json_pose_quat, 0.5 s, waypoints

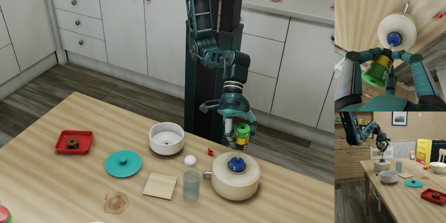R 399 367 205, 14 29 -95, -99 -5 -16, 35, tips 0 -32 152, 11 6 150, -29 17 152. Camera 1231 670 1009, -64 -44 -63, -56 83 -1
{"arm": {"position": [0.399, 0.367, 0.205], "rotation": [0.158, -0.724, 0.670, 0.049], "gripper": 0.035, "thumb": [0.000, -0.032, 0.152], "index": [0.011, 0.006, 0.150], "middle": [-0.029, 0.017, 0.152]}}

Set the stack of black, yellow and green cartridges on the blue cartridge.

{"arm": {"position": [0.399, 0.366, 0.136], "gripper": 0.020, "thumb": [0.000, -0.026, 0.150], "index": [0.009, 0.005, 0.149], "middle": [-0.022, 0.010, 0.149]}}
